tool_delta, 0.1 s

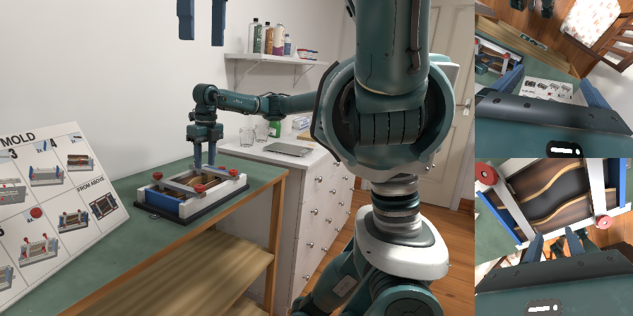R -88 288 905, 0 100 0, 67 0 74, 43. L -55 -46 516, 0 100 0, -30 0 -95, 110. Base. Camera 1262, 1 28 96, 100 -4 0

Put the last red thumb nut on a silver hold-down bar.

R535547490499499465500 L500500500 B500500500
